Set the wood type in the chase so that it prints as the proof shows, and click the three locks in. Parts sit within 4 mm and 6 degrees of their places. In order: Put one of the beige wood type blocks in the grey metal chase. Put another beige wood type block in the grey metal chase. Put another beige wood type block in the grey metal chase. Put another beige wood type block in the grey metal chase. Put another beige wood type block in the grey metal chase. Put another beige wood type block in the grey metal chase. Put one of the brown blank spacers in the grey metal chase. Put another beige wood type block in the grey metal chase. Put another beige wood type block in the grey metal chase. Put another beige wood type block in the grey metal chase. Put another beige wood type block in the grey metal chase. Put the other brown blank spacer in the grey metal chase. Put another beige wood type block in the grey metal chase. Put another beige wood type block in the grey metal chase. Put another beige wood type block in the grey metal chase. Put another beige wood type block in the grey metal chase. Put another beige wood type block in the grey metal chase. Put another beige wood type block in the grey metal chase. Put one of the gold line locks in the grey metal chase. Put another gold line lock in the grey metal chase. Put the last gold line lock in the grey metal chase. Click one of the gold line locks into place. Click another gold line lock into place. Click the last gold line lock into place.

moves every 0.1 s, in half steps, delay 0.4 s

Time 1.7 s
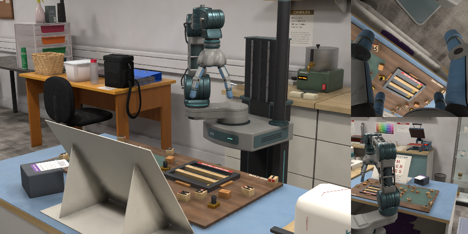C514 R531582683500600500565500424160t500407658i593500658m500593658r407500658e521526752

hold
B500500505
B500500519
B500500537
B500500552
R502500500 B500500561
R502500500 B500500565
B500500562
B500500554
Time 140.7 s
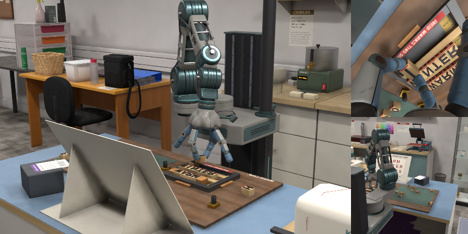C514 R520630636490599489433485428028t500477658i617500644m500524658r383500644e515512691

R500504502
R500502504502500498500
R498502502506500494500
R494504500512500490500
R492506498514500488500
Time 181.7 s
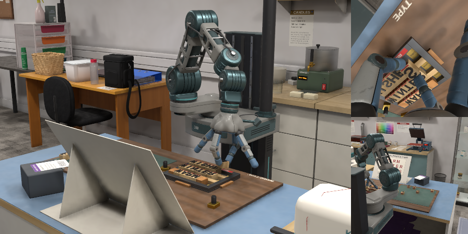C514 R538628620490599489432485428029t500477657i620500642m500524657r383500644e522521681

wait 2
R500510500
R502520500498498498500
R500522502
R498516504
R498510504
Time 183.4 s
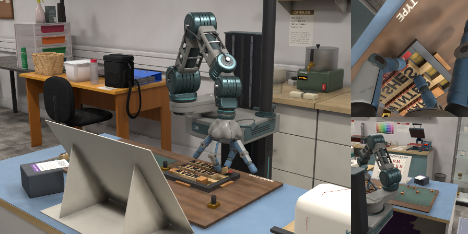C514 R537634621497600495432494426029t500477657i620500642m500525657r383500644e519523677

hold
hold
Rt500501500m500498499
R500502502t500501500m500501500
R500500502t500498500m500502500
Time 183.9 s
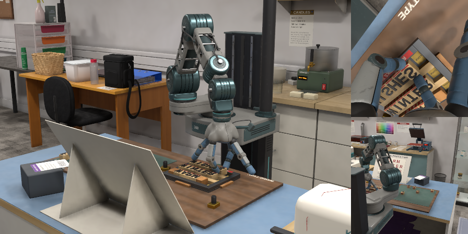C514 R536635622501600498432499426029t500477657i620500642m500525657r383500644e518524676

Rt500496500m500504500
R500496500
R502490502t500501500i504500496m500499500r493500494
R502484502t500504499i503500498m500496499r495500496
R498478502500502500500i501500499r499500499
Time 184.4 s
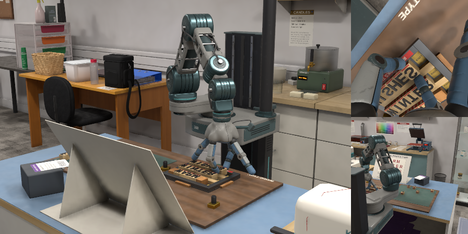C514 R536635622501600498432499426032t500475658i620500642m500526658r383500644e518524676

R480470507500514500500i498500501r503500503
R458466515502530500500i501500499m500499500r498500498
R423472528502550500500t500501500i499500501m500499500r499500499
R397484537502568500500i498500502r501500500
R381494543502580500500t500499501i502500498m500501501r497500497
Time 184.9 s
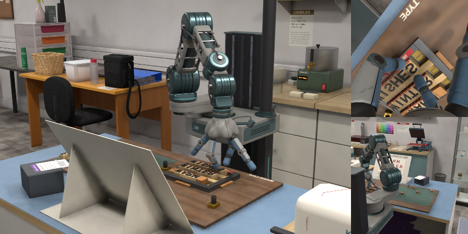C514 R535630623501600498429499429028t500477657i622500640m500524657r380500642e516522679

R377498545502584500500t500501500i500500499m500499500r499500499
R381500543502582500500t500499500i503500497m500501500r496500497
R391500539502574500500m500499500
R419500530502556500500
R449500519500534500500
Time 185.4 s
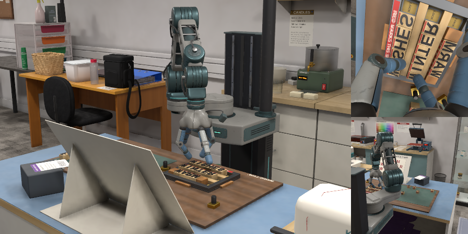C514 R508626632500600499401500483028t500477657i622500640m500524657r378500640e504517690

R476500509500516502500
hold
hold
hold
hold
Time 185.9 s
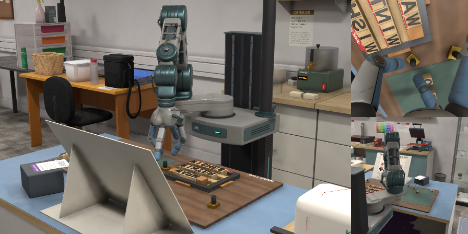C514 R490626639500600500404500528027t500477657i624500638m500523657r376500638e497516696

hold
hold
R502500498
hold
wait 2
R498504500
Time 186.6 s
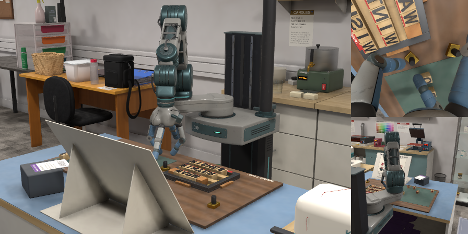C514 R490626639500600500404500527027t500477657i624500638m500523657r376500638e497516696

R496510500
R494520498500498500500e494510492
R494528496e492516486
R494530496
R496530498t500504500m500496500
R498522498
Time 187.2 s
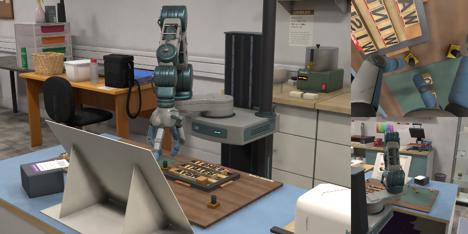C514 R489628639500600500404500527027t500477657i624500638m500523657r376500638e497518694

R500514500t500504500m500496500
R500506500t500504500m500496500
R500502502500498500500t500504500m500496500
Rt500504500m500496500
Rt500504500m500496500
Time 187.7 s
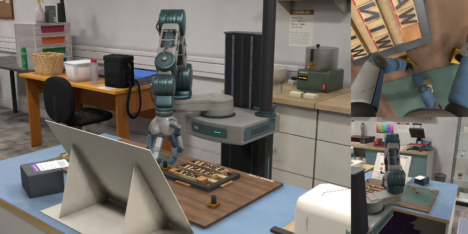C514 R488635638500600500404500527021t500480657i624500638m500520657r376500638e495520690

R500500500t500499500m500496500
Rt500501499i498500502m500497499r501500501
R500498500i497500503m500498498r503500503
R500492500t500504499i496500504m500498499r504500503
R500482500i495500505r503500503
